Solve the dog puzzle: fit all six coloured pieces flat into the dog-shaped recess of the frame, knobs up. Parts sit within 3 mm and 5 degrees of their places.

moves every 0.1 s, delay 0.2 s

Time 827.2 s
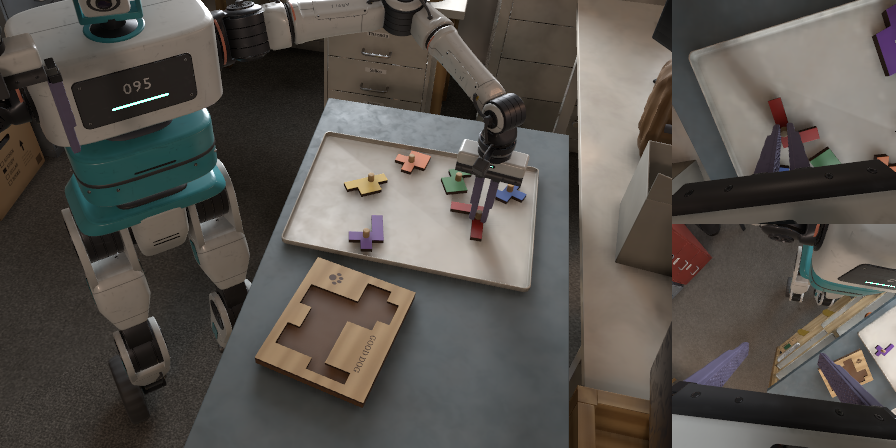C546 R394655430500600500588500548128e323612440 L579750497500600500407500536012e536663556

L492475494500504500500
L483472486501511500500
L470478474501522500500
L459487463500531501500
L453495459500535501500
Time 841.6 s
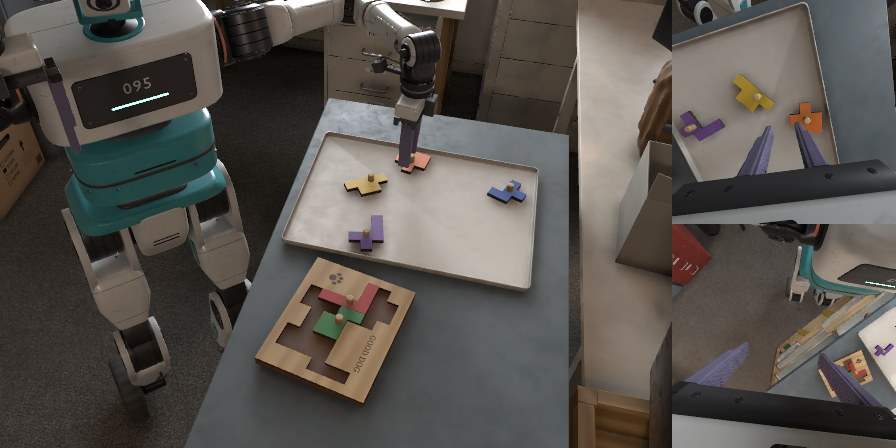C546 R394655430500600500588500548128e323612440 L545739536499600499537501593040e508684601

L504504510
L502502503
hold
hold
L500503500
L500508500
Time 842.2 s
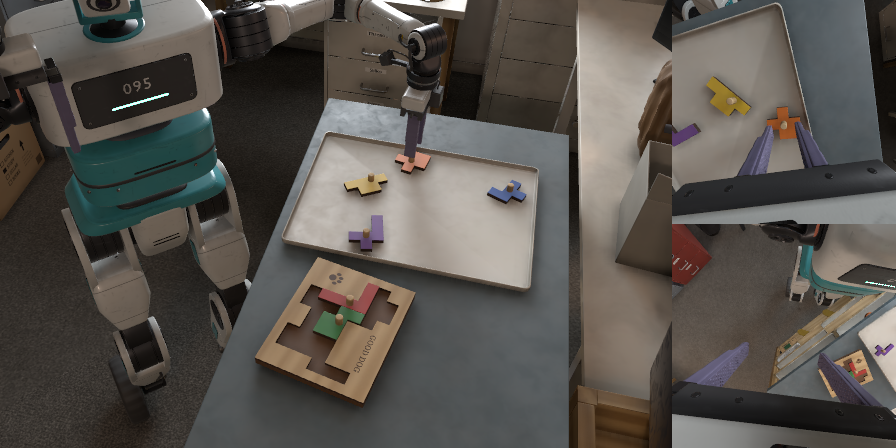C546 R394655430500600500588500548128e323611440 L547741542499600500536501593040e504684603

L500514499
L500517499
L500515500
L500510500
L500505500
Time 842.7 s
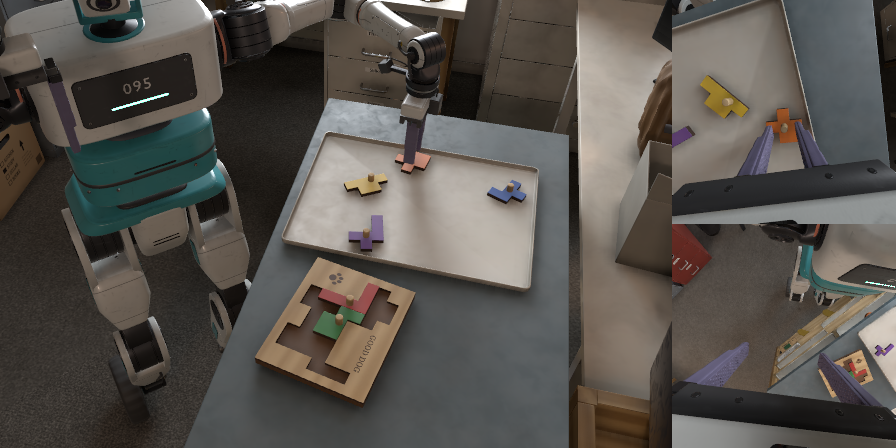C546 R394655430500600500588500548128e323611440 L547747542499600500536500593040e504683603

hold
hold
L500500500500500500460
hold
hold
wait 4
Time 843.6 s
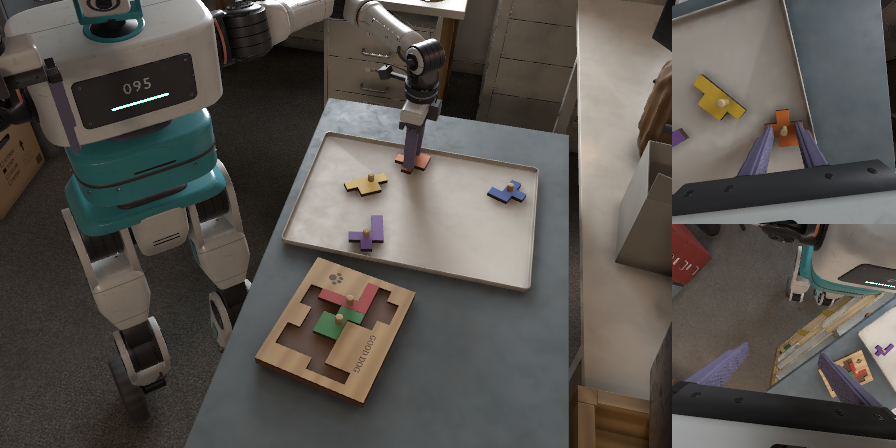C546 R394655430500600500588500548128e323611440 L547749542500600500536500593040e504683603

hold
hold
hold
L500492500e500503499
L499483498500499500500e501502499
L496476492500495500500e506499496
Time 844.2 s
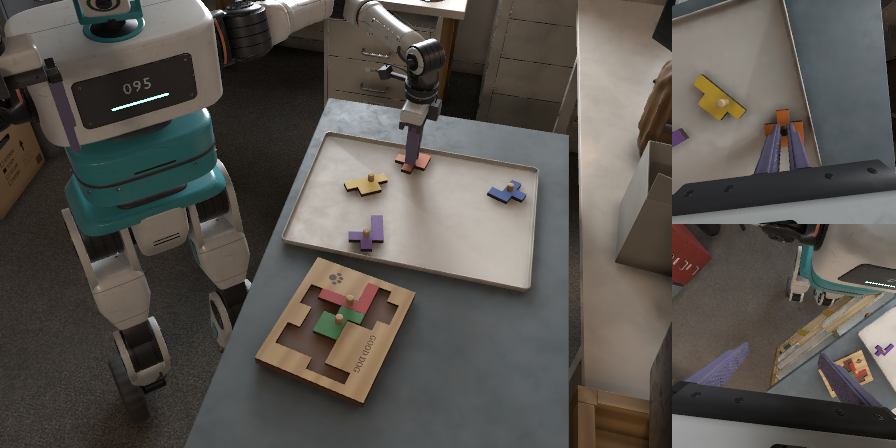C546 R394655430500600500588500548128e323611440 L547749542499600500536500593012e504684603

L493472484501490500500e512491494
L487476471501480500500e519485489
L481486459500470500500e524486483
L478494453500465500500e528488477
L478498452500464501500e530487472
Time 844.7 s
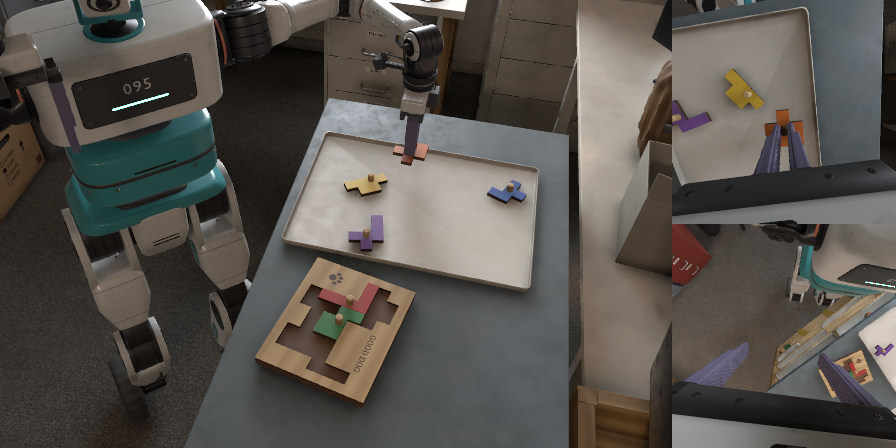C546 R394655430500600500588500548128e323611440 L543737532500600501514499599012e512679598

L478500452499463500500
L478500452499463500500
L477500453499464500500
L477500452499463500500
L478500452499463500500
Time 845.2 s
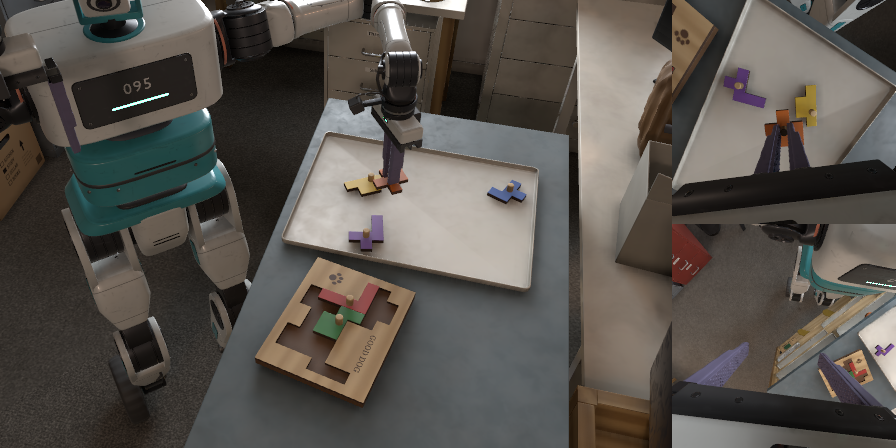C546 R394655430500600500588500548128e323611440 L530736506500600501449499586012e528670578

L478500452499463500500
L478500452499464500500e513481447
L478500452499464500500
L479499452499463500500
L478500453499463500500
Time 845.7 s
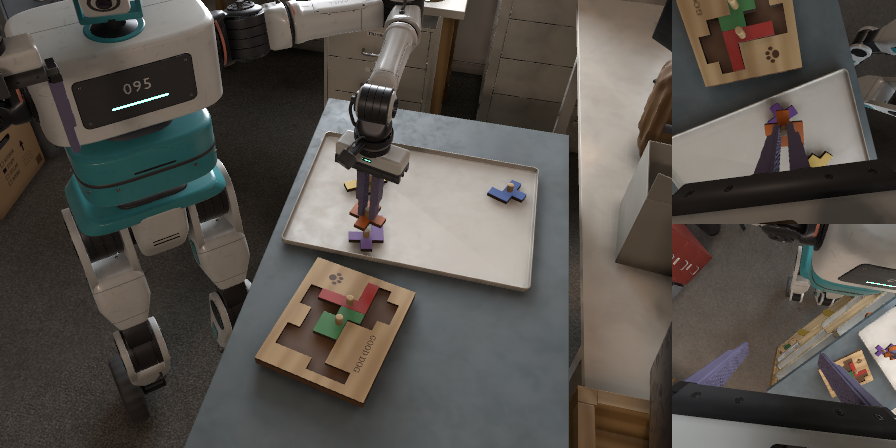C546 R394655430500600500588500548128e323612440 L517736481500600501406500534012e536660549

L478500452499464500500
L478499452499464500500
L478500452499464499500
L478500452499464499500
L478502453499463500500e481495452
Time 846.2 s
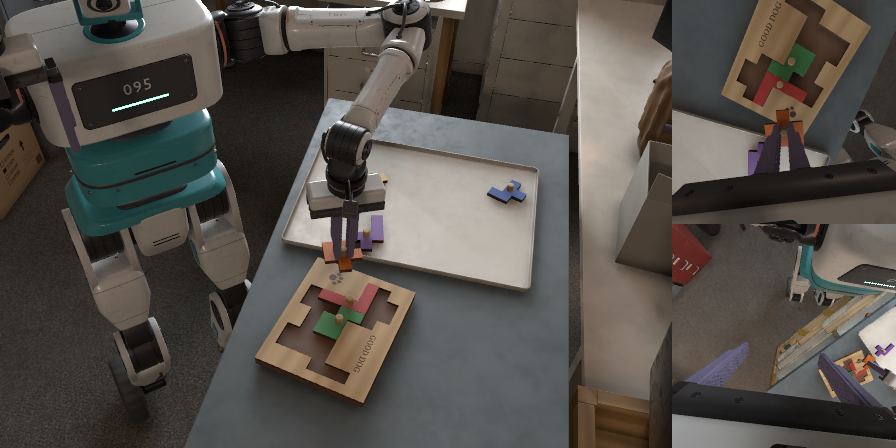C546 R394655430500600500588500548128e323612440 L505736454500600501406500467012e533656519

L479503453499464500500
L480504456499466499500
L481505460499469499500
L486505471499477500500
L492504482499486500500
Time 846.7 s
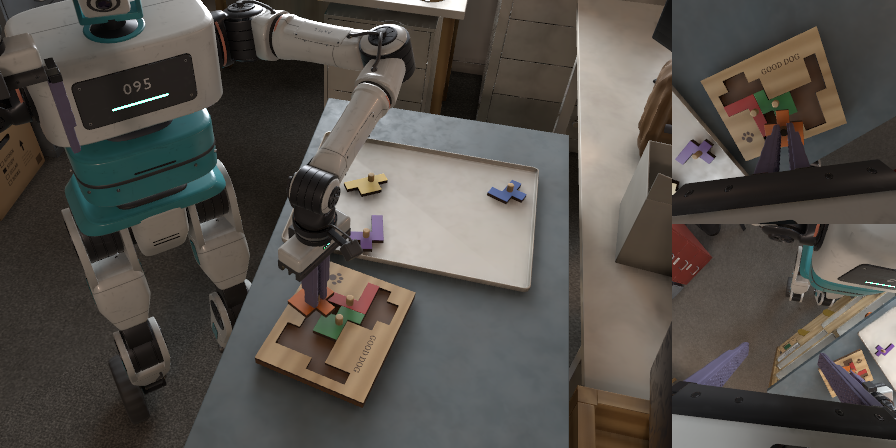C546 R394655430500600500588500548128e323612440 L493737429501600501446501416012e520656495

L497502492499494500500
hold
L501500500500500500500
hold
hold
